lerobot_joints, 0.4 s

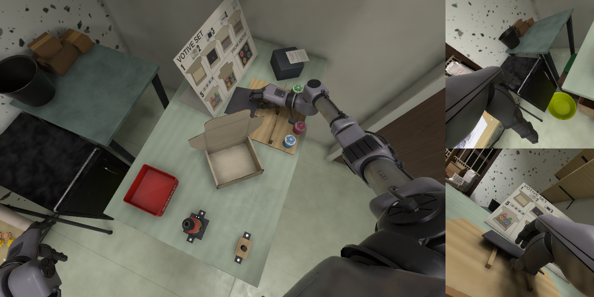R joints 12 39 54 123 -50 -98, 531 -458 38, 52 30 -80, 70 39 60, 32, tips 15 24 124, 23 71 125, 5 70 125, -11 40 66, -27 38 60. L joints 1 25 108 21 -71 8, 487 386 119, 0 0 -100, -100 0 0, 96, tips 15 12 123, 26 -105 124, 5 -106 125, -16 -106 122, -40 -102 103. Torso joints 533. Base. Camera 205 -34 820, 29 -22 -93, -60 -80 0
{"right_j1.pos": 11.6, "right_j2.pos": 39.1, "right_j3.pos": 54.1, "right_j4.pos": 122.8, "right_j5.pos": -50.0, "right_j6.pos": -97.9, "right_grip.pos": 33, "right_thumb_x.pos": 15.3, "right_thumb_y.pos": 23.6, "right_thumb_z.pos": 124.3, "right_index_x.pos": 22.6, "right_index_y.pos": 70.9, "right_index_z.pos": 125.2, "right_middle_x.pos": 5.0, "right_middle_y.pos": 69.6, "right_middle_z.pos": 125.4, "right_ring_x.pos": -11.3, "right_ring_y.pos": 40.4, "right_ring_z.pos": 66.0, "right_little_x.pos": -27.1, "right_little_y.pos": 37.7, "right_little_z.pos": 59.8, "left_j1.pos": 0.5, "left_j2.pos": 24.9, "left_j3.pos": 108.4, "left_j4.pos": 21.1, "left_j5.pos": -70.5, "left_j6.pos": 8.1, "left_grip.pos": 100, "left_thumb_x.pos": 15.0, "left_thumb_y.pos": 12.0, "left_thumb_z.pos": 123.1, "left_index_x.pos": 25.9, "left_index_y.pos": -105.4, "left_index_z.pos": 124.4, "left_middle_x.pos": 5.0, "left_middle_y.pos": -106.2, "left_middle_z.pos": 125.3, "left_ring_x.pos": -16.1, "left_ring_y.pos": -106.3, "left_ring_z.pos": 121.7, "left_little_x.pos": -39.7, "left_little_y.pos": -102.0, "left_little_z.pos": 103.2, "t1.pos": 533.2, "forward.pos": 0.0, "left.pos": 0.0, "turn_left.pos": 0.0}

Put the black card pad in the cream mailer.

{"right_j1.pos": 11.0, "right_j2.pos": 39.6, "right_j3.pos": 54.8, "right_j4.pos": 123.2, "right_j5.pos": -50.4, "right_j6.pos": -97.7, "right_grip.pos": 20, "right_thumb_x.pos": 15.4, "right_thumb_y.pos": 29.7, "right_thumb_z.pos": 124.3, "right_index_x.pos": 22.4, "right_index_y.pos": 64.5, "right_index_z.pos": 125.2, "right_middle_x.pos": 5.0, "right_middle_y.pos": 61.8, "right_middle_z.pos": 125.4, "right_ring_x.pos": -11.3, "right_ring_y.pos": 40.5, "right_ring_z.pos": 66.1, "right_little_x.pos": -27.1, "right_little_y.pos": 37.7, "right_little_z.pos": 59.9, "left_j1.pos": 0.5, "left_j2.pos": 24.9, "left_j3.pos": 108.4, "left_j4.pos": 21.1, "left_j5.pos": -70.5, "left_j6.pos": 8.1, "left_grip.pos": 100, "left_thumb_x.pos": 15.0, "left_thumb_y.pos": 12.0, "left_thumb_z.pos": 123.1, "left_index_x.pos": 25.9, "left_index_y.pos": -105.4, "left_index_z.pos": 124.4, "left_middle_x.pos": 5.0, "left_middle_y.pos": -106.2, "left_middle_z.pos": 125.3, "left_ring_x.pos": -16.1, "left_ring_y.pos": -106.3, "left_ring_z.pos": 121.7, "left_little_x.pos": -39.7, "left_little_y.pos": -102.0, "left_little_z.pos": 103.2, "t1.pos": 533.2, "forward.pos": 0.1, "left.pos": 0.2, "turn_left.pos": 0.0}
